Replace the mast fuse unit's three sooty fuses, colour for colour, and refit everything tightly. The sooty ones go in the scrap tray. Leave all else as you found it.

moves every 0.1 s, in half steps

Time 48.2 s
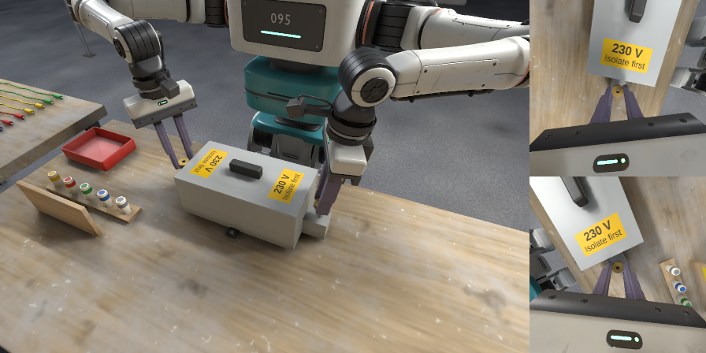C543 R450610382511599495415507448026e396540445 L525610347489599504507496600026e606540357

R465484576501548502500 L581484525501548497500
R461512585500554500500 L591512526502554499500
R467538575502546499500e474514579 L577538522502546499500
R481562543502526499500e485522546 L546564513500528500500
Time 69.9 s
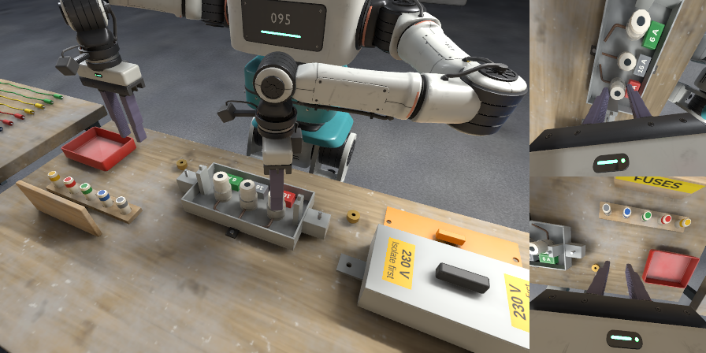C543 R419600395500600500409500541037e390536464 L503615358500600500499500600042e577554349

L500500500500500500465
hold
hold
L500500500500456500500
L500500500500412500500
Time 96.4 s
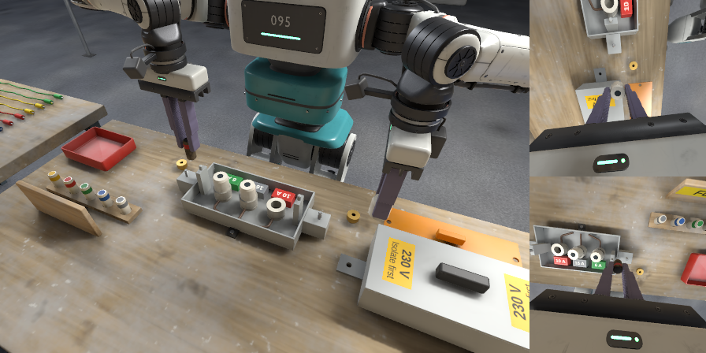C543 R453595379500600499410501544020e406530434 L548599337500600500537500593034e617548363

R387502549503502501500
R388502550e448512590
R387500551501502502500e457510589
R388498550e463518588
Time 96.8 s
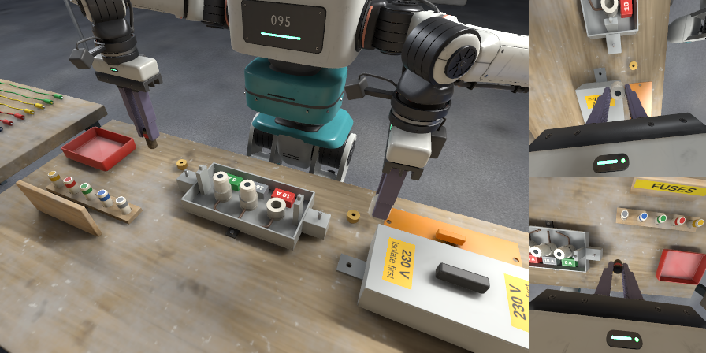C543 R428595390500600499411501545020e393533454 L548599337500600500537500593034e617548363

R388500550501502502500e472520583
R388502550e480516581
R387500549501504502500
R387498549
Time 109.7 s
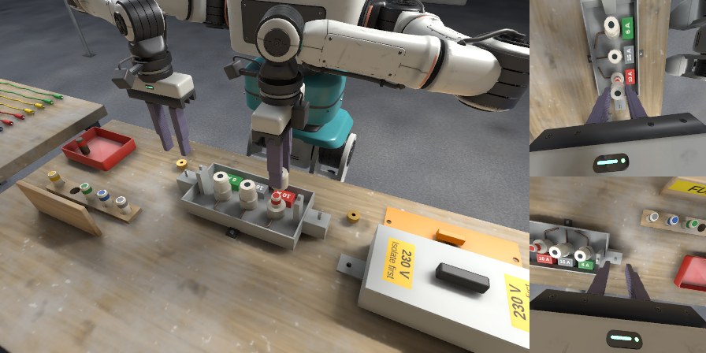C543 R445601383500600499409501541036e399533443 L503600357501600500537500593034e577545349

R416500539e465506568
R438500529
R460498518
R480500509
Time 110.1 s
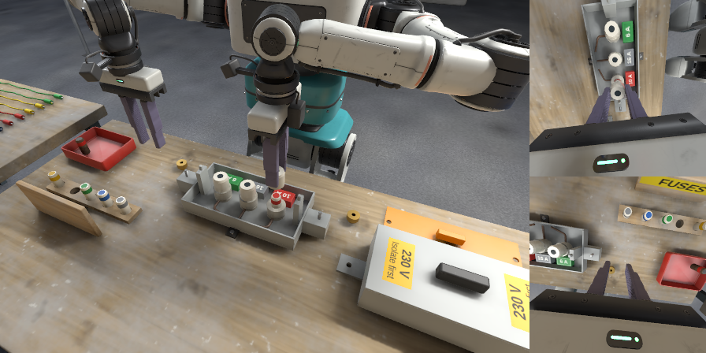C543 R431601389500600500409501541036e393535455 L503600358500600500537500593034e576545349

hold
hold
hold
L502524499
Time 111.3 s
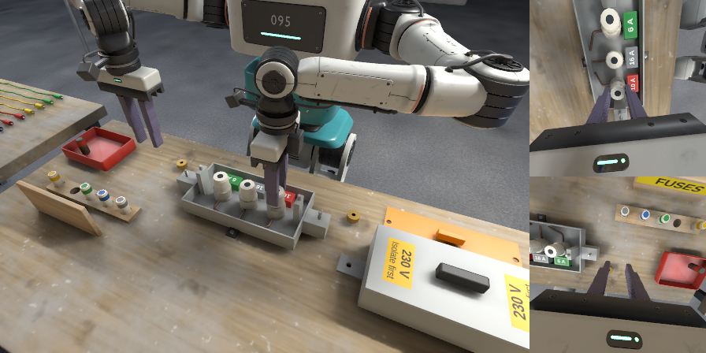C543 R430601390500600500409500541036e393535455 L503613357500600500537500593034e577551349

L500502500499544498500
L499502498499588498500
L497502499500604500500
L498502501500606500500
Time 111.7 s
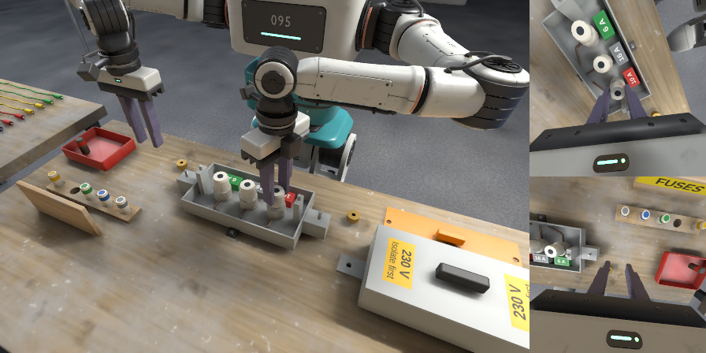C543 R430601390500600500409500541036e393535455 L503613357500600500578500563034e577552349

L500502500500606500500
L500502500500606500500
L500502500500606500500e499498498
L498502501500606500500
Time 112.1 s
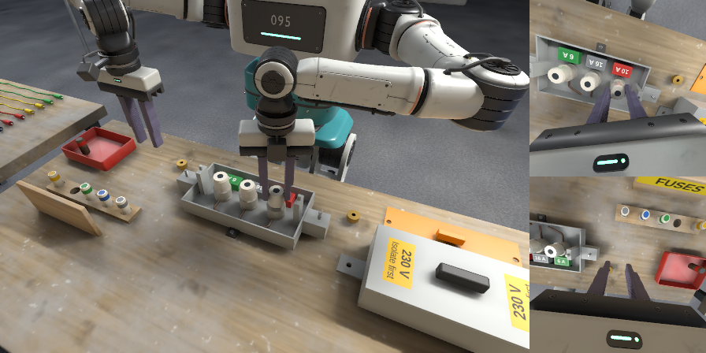C543 R430601390500600500409500541036e393535455 L503613357500600500599500489034e577552349

L498502501500606500500
L500502500500604500500
L500502500500604500500
L500502500500604500500
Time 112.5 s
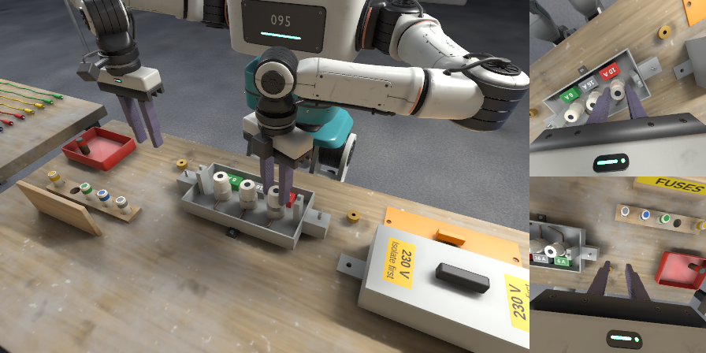C543 R430601390500600500409500541036e393535455 L503613357500600500562500422034e577553349

L500502500500606500500
L500502500500606500500e502496499
L500502500500604500500
L500502500500604500500
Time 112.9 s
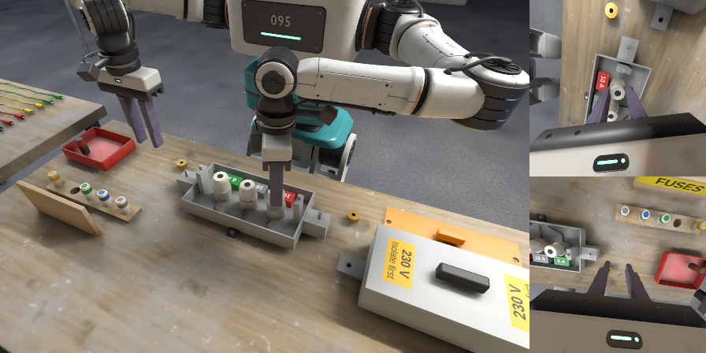C543 R430601390500600500409500541036e393535455 L503614357500600500488500401034e577552349

L500502500500604500500
L500502500500604500500
L500502500500604500500
L500502500499604498500
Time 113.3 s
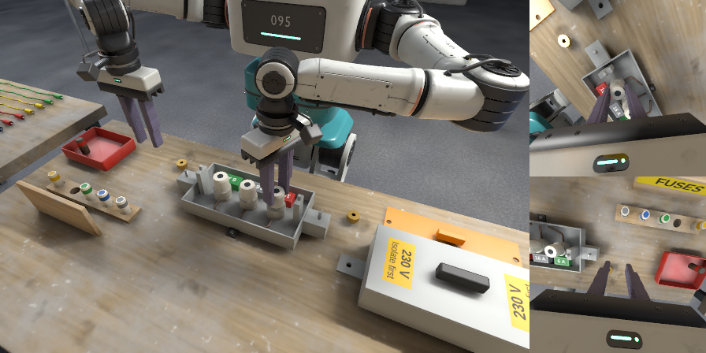C543 R430601390500600500409500541036e393535455 L503614357499600500428500431034e577553349

L499502498499606498500
L499502498502606499500
L499502498499604498500
L499502498499604498500e497492499
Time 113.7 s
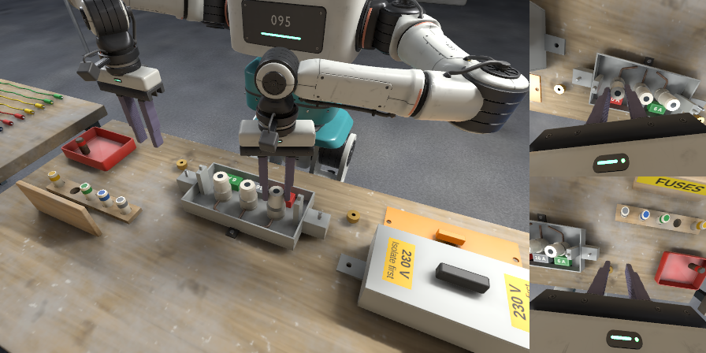C543 R430601390500600500409500541036e393535455 L503614357500600500400500503034e577554349

L499502498499604498500
L499502498499604498500
L499502498499604498500
L499502498499604498500
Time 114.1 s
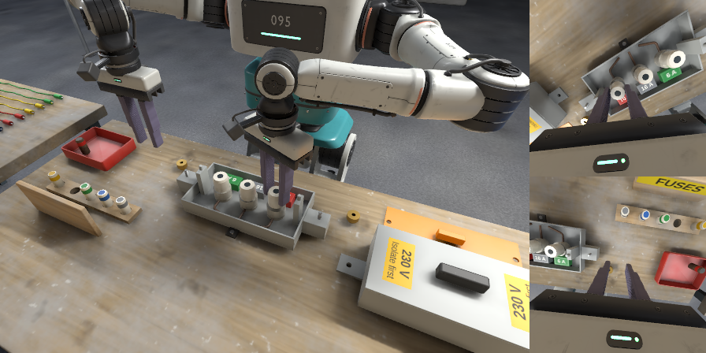C543 R430601390500600500409500541036e393535455 L503614357500600500439500579034e577553349

L499502498499604498500
L499502498500598500510
L499502498500562500500
hold
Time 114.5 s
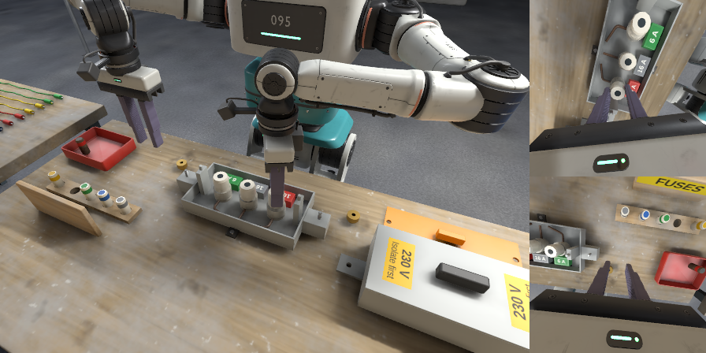C543 R430601390500600500409500541036e393535455 L503614357500600500499500600042e577553349

hold
hold
hold
L500498500500454500500
L498498501500408500500
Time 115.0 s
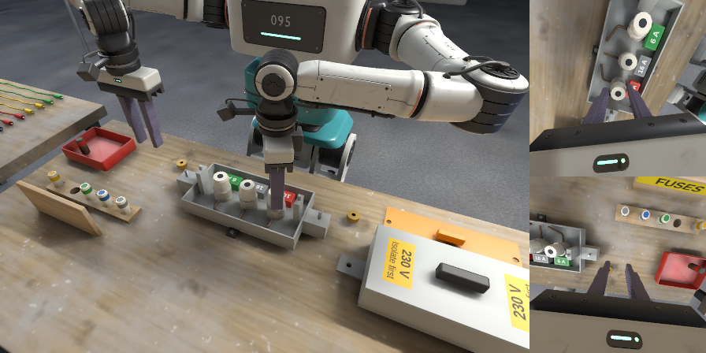C543 R430601390500600500409500541036e393535455 L503614357500600500487500599044e577554349

L499498503500390500500
L500500500500390500500
L502500499500390500500e500492500
L502500499500388500500
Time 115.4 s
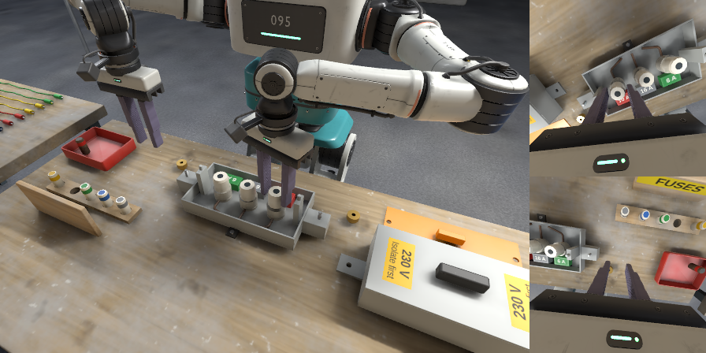C543 R430601390500600500409500541036e393535455 L503614357500600500418500558044e577553349

L500500500500388500500
L500500500500390500500
L500500500500390500500
L500500500500390500500
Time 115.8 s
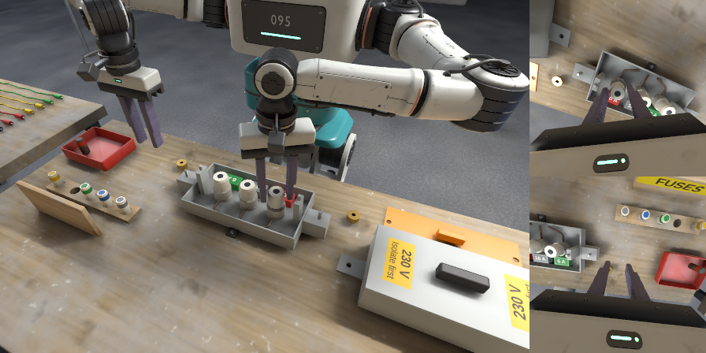C543 R430601390500600500409500541036e393535455 L503614357500600500403500478044e577553349

L498500501500390500500
L500500500500390500500
L500500500500390500500e502492499
L500500500500388500500
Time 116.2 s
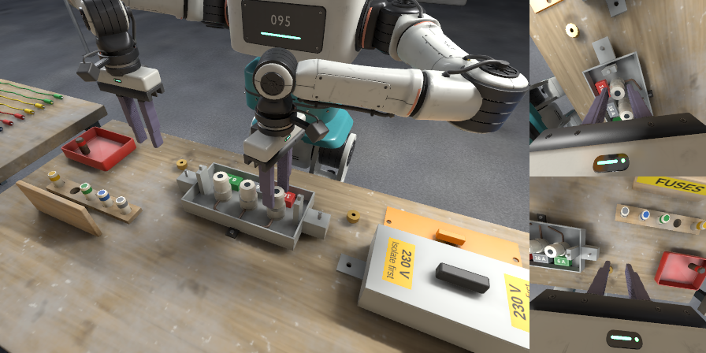C543 R430601390500600500409500541036e393535455 L503614357500600500442500418044e577553349

L500500500500388500500
L500500500498390501500
L500500500498390501500
L500500500500390500500
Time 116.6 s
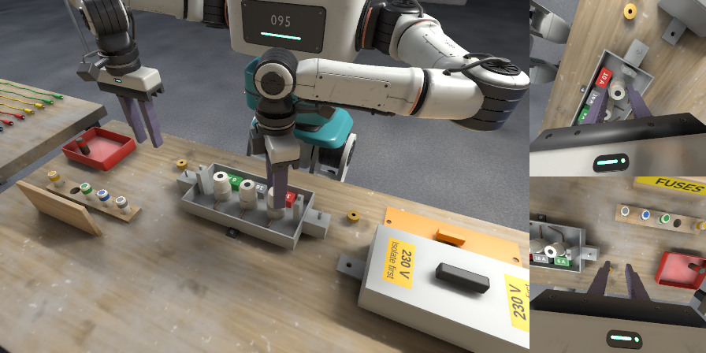C543 R430601390500600500409500541036e393535455 L503614357500600500532500405044e577552349

L500500500500390500500
L500500500500390500500
L500500500500390500500
L500500500500396500460e499494498
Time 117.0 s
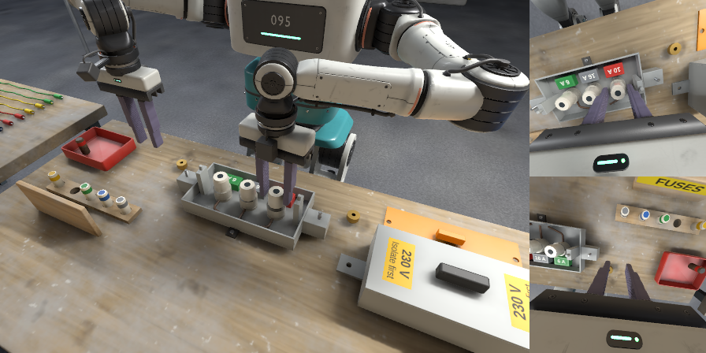C543 R430601390500600500409500541036e393535455 L503614357500600500592500460044e577553349

L500500500500434500460
L500500500500478500460
L500500500500498500465
L500500500500508500500
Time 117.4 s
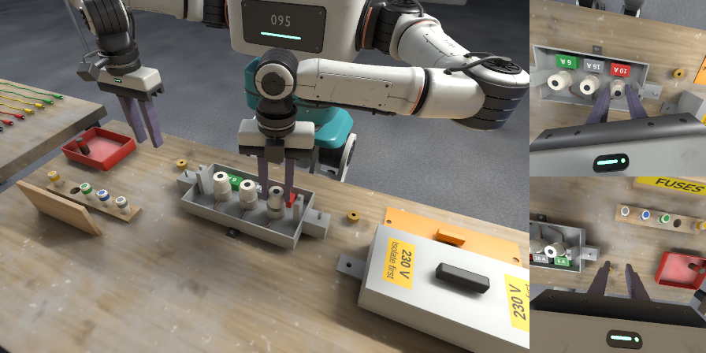C543 R430601390500600500409500541036e393535455 L503614357500600500599500488035e577552349

L500500500500546500500
L500500500500588500500
L500500500500608500500
L500500500500610500500
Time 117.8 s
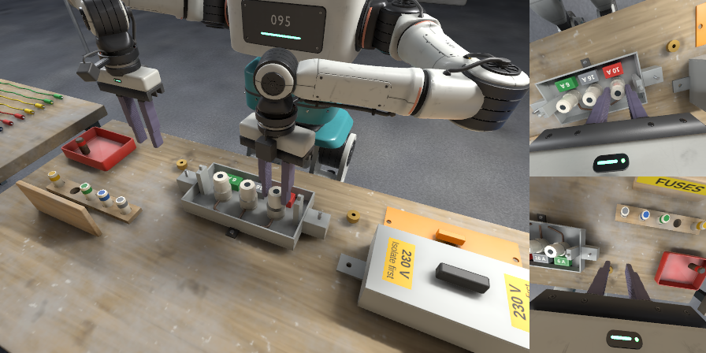C543 R430601390500600500409500541036e393535455 L503614357500600500578500438035e577553349

L500500500500610500500
L500500500500612500500
L500500500500612500500
L500500500500610500500e499492498
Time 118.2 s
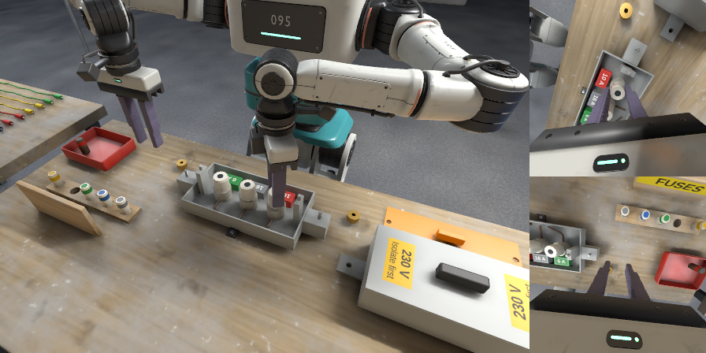C543 R430601390500600500409500541036e393535455 L503614357500600500506500400035e577553349

L500500500500610500500
L500500500500610500500
L500500500500612500500
L500500500500612500500
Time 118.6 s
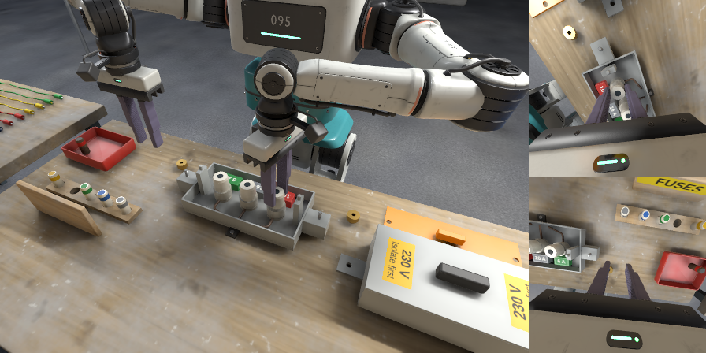C543 R430601390500600500409500541036e393535455 L503614357500600500430500428035e577553349

L500500500502610499500
L500500500502610499500
L500500500500610500500
L500500500500610500500
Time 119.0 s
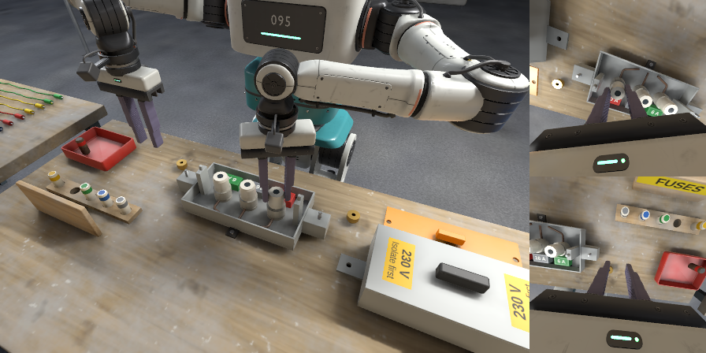C543 R430601390500600500409500541036e393535455 L503614357500600500400500493035e577553349

L499500498500612500500
L499500498500612500500
L499500498500610500500e497492499
L499500498499610498500
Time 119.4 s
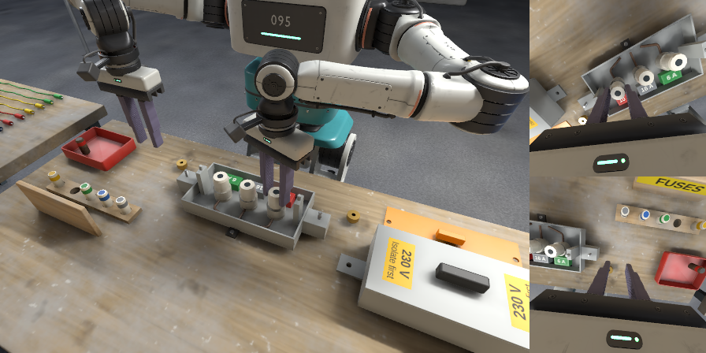C543 R430601390500600500409500541036e393535455 L503614357500600500436500576035e577553349

L499500498500610500500
L499500498500604500510
L499500498500566500509
hold
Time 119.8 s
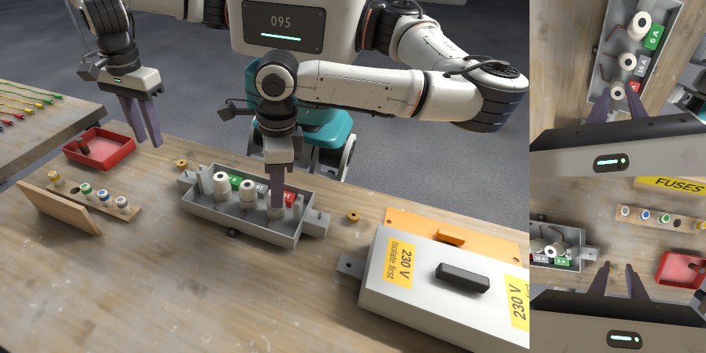C543 R430601390500600500409500541036e393535455 L503614357500600500499500600045e577553349

hold
hold
hold
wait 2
L501500502499454498500
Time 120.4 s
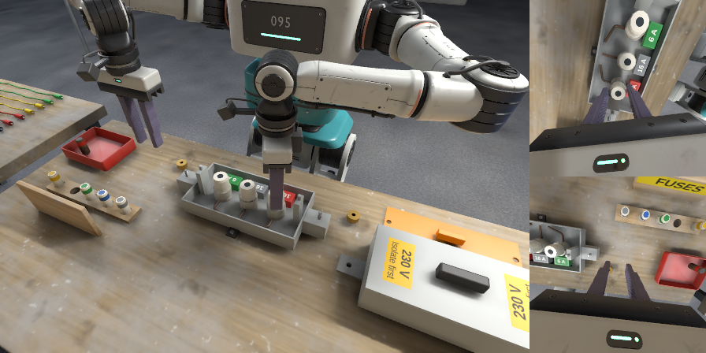C543 R430601390500600500409500541036e393535455 L503614357500600500500500600044e577553349

L501500502499408498500
L500500500500392500500
L500500500500390500500
L500500500500388500500
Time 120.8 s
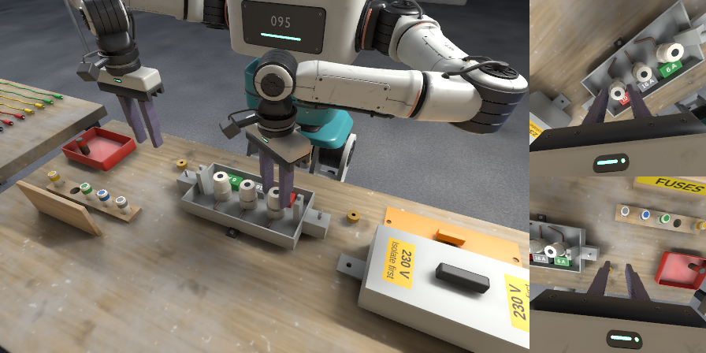C543 R430601390500600500409500541036e393535455 L503614357500600500432500573044e577554349

L500500500498388501500
L500500500498390501500e504492500
L500500500500390500500
L500500500500390500500
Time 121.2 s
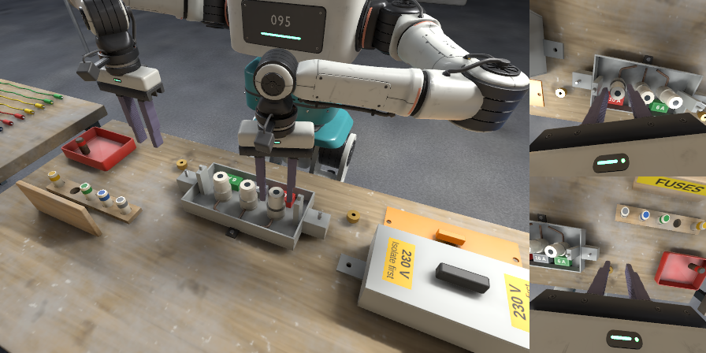C543 R430601390500600500409500541036e393535455 L503614357500600500400500498044e577553349

L498500501501390502500
L500500500501390502500
L500500500500388500500
L500500500500388500500
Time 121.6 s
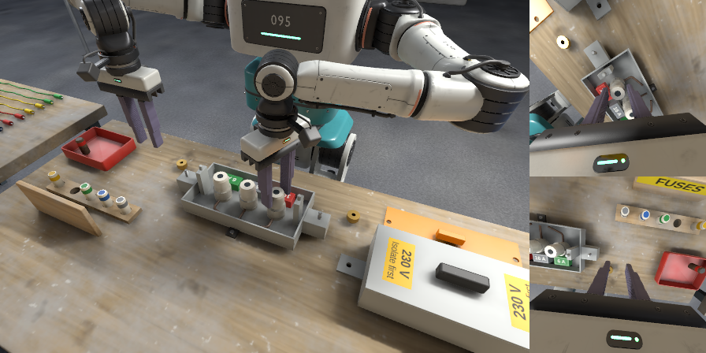C543 R430601390500600500409500541036e393535455 L503614357500600500427500432044e577553349

L500500500500390500500
L500500500500390500500e502492499
L500500500500390500500
L500500500500390500500
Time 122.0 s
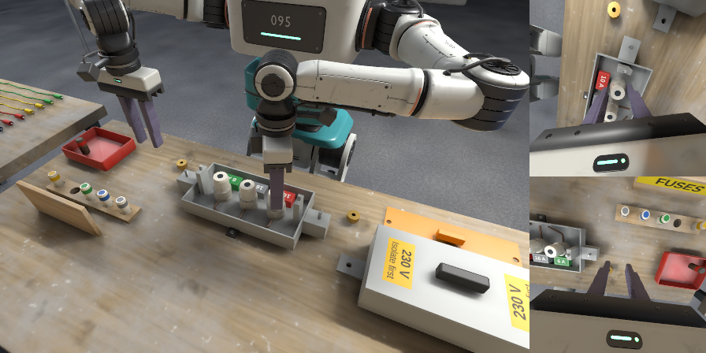C543 R430601390500600500409500541036e393535455 L503614357500600500512500401044e577552349

L500500500498390501500
L500500500498390501500
L500500500500388500500
L500500500500388500500
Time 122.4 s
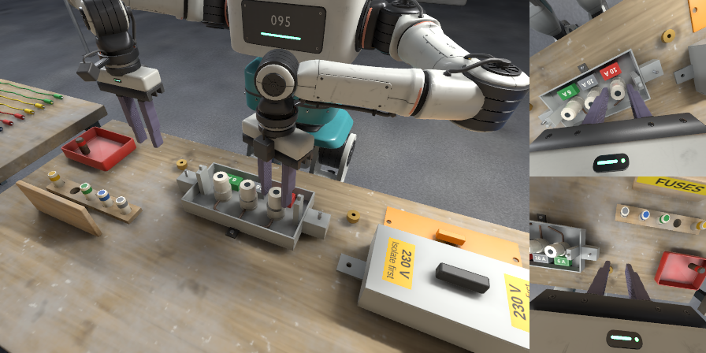C543 R430601390500600500409500541036e393535455 L503614357500600500575500434044e577553349

L500500500500398500500
L500500500500436500500
hold
hold
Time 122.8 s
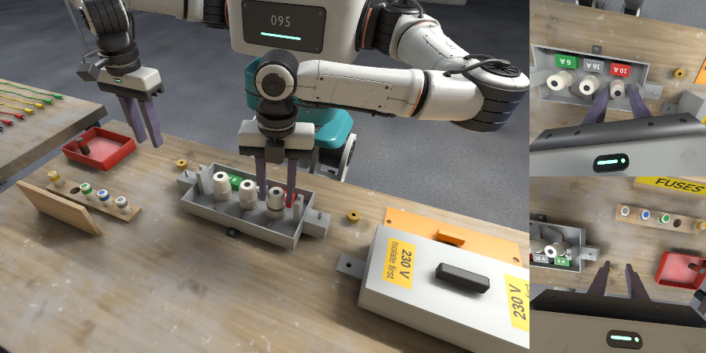C543 R430601390500600500409500541036e393535455 L503614357500600500599500488044e577553349

L500500500500500500460
L500500500500500500460
L500500500500500500460
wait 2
L498500501500500500490
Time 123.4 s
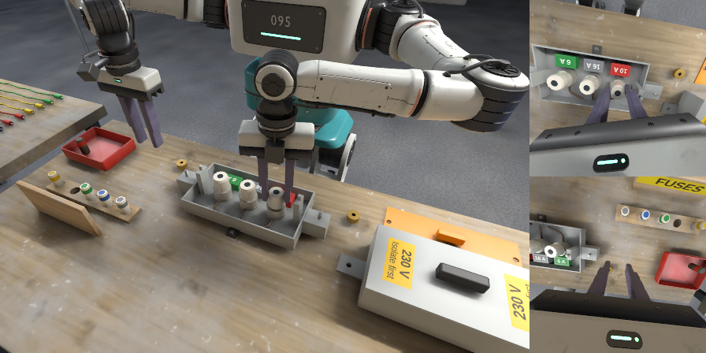C543 R430601390500600500409500541036e393535455 L503614357500600500599500488035e577553349

L498500501500508500490
L500500500500548500490
L500500500500588500500
L500500500500606500500
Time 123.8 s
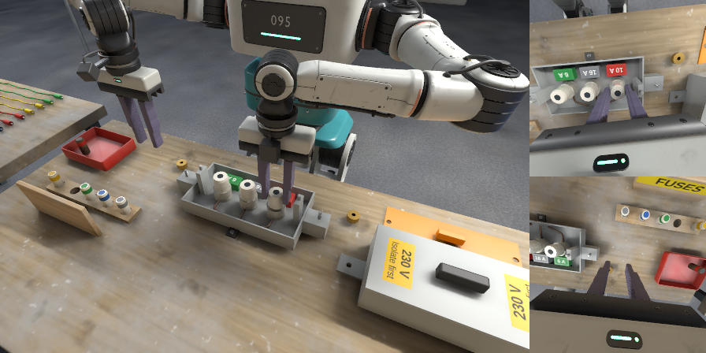C543 R430601390500600500409500541036e393535455 L503614357500600500589500455035e577553349

L500500500500610500500e500496500
L500500500500610500500
L500500500500610500500
L500500500500612500500
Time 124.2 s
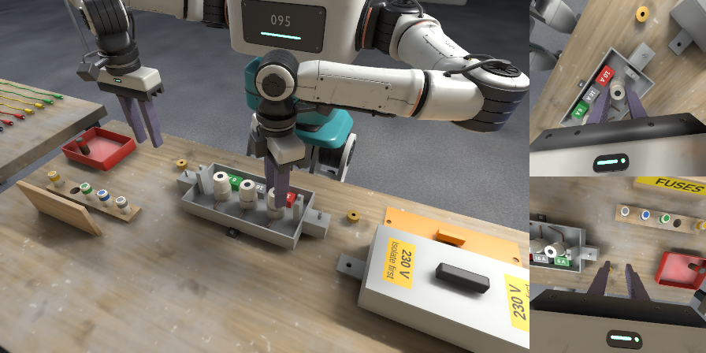C543 R430601390500600500409500541036e393535455 L503615357500600500528500404035e577553349

L500500500500612500500
L500500500500610500500
L500500500499610498500
L500500500499612498500
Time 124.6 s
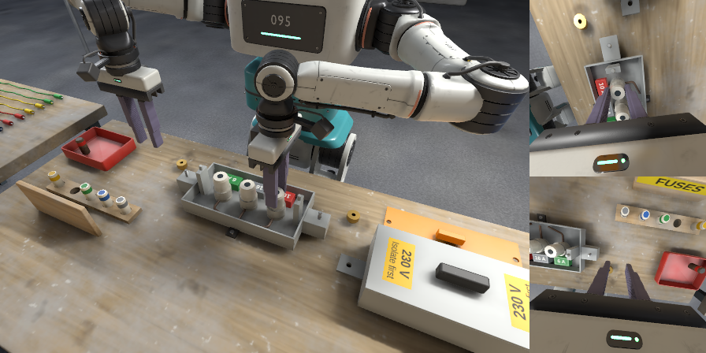C543 R430601390500600500409500541036e393535455 L503615357500600500456500410035e577554349

L500500500500612500500e500496500
L499500498500610500500
L499500498500610500500
L499500498500610500500
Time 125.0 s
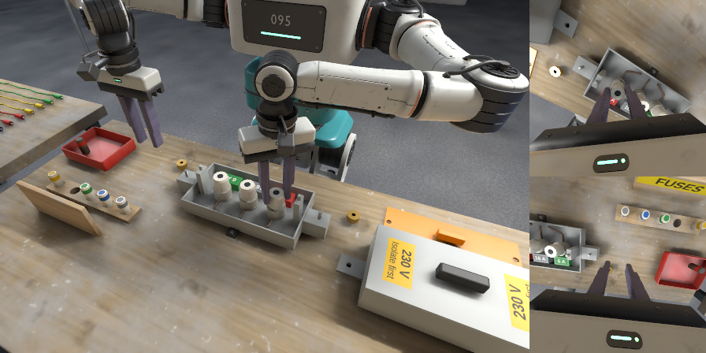C543 R430601390500600500409500541036e393535455 L503615358500600500402500483035e577553349

L499500498500610500500
L499500498500612500500
L499500498500612500500
L499500498500610500500
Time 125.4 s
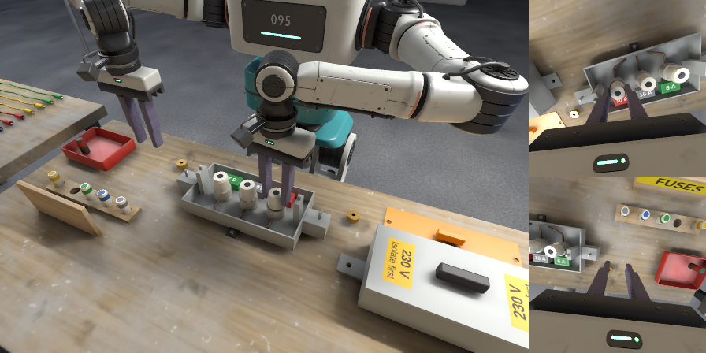C543 R430601390500600500409500541036e393535455 L503615357500600500421500562035e577554349

L499500498500610500500e497492499
L499500498500610500500
L497500499500602500510
L497500499500564500500
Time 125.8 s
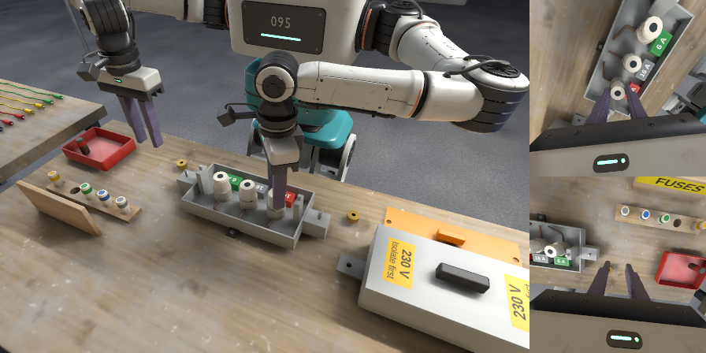C543 R430601390500600500409500541036e393535455 L503615357500600500490500600035e577553349

L497500499500524500500
hold
L500500500
hold
hold
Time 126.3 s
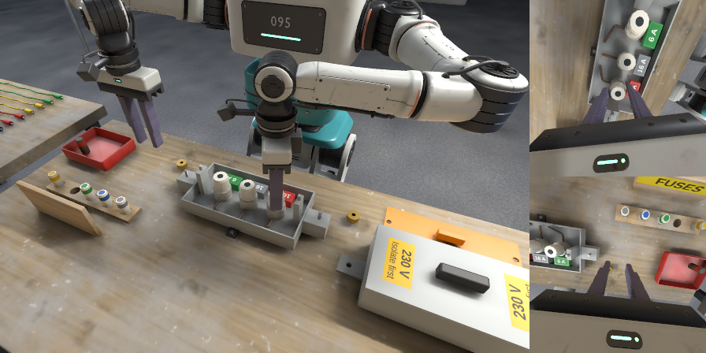C543 R430601390500600500409500541036e393535455 L502615357500600500501500600045e577553349

hold
L500500500500454500500
L500500500500408500500
L500500500500390500500
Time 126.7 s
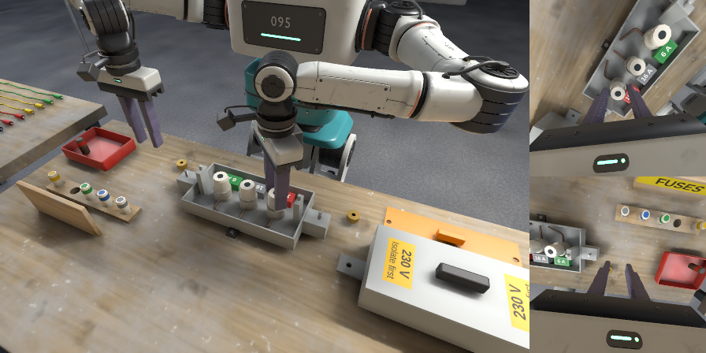C543 R430601390500600500409500541036e393535455 L502615357500600500458500591045e577553349

L500500500500390500500
L500502500500390500500
L501502502500390500500
L501500502500390500500e500494500
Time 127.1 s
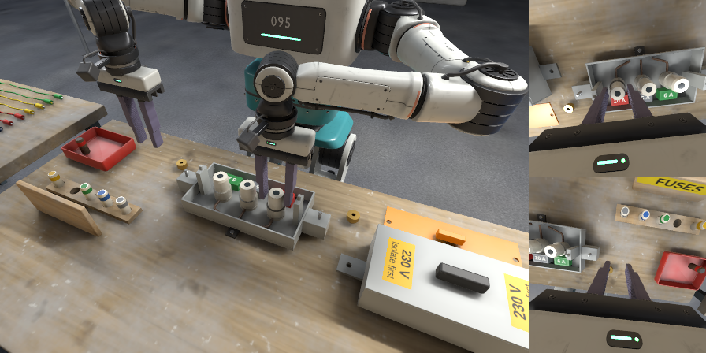C543 R430601390500600500409500541036e393535455 L503615357500600500405500530045e577554349

L500500500500390500500
L500500500500390500500
L500500500500390500500
L500498500500388500500
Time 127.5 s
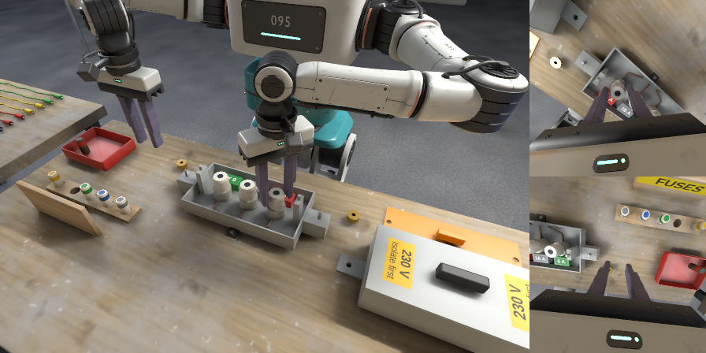C543 R430601390500600500409500541036e393535455 L503615357500600500414500449045e577553349

L500500500500388500500
L500500500500390500500
L500500500500390500500
L500500500498390501500e500494500
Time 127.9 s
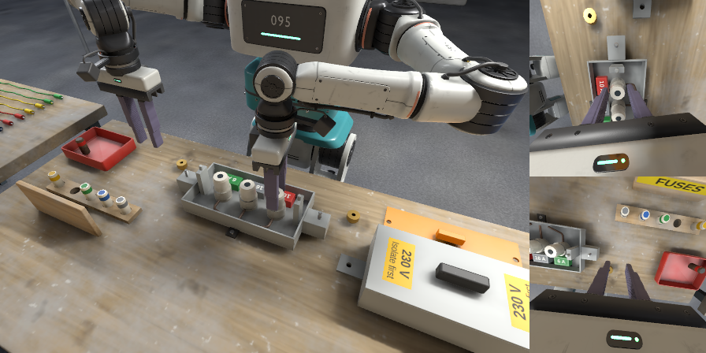C543 R430601390500600500409500541036e393535455 L503615357500600500480500402045e577554349

L500500500498390501500
L500500500500390500500
L500500500500390500500
L500500500500390500500
